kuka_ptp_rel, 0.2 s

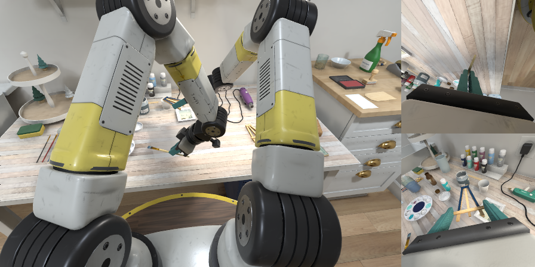R joints 10 49 10 92 74 27 55, 780 -27 907, 49 61 -62, 78 -63 0, 83. L joints -26 49 13 119 103 -59 168, 525 22 840, 36 53 -77, -88 46 -9, 6. Camera -50 -12 1411, 76 -10 -65, -13 -99 0

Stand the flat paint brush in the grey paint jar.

R: GRIP(73.0)
L: PTP_REL {A1 3.02, A2 -5.71, A3 1.24, A4 -0.18, A5 4.08, A6 2.22, A7 -0.56}
L: GRIP(0.0)
